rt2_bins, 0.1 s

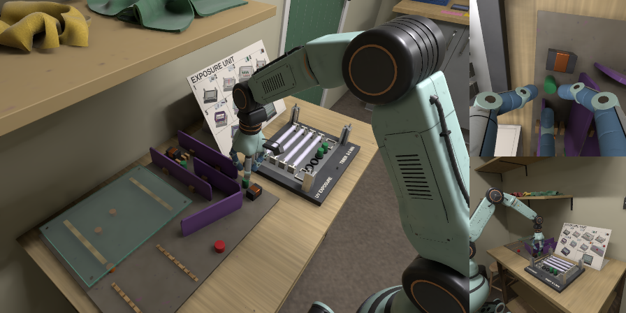R 461 -123 80, 0 0 -100, 44 90 0, 30, tips 0 -23 147, 20 12 146, -20 11 147. Base. Camera 116 413 690, 44 -61 -66, -80 -60 2

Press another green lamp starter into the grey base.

0 128 128 128 127 128 129 201 128 128 128 128 128 128 128 128 128 128 128 128
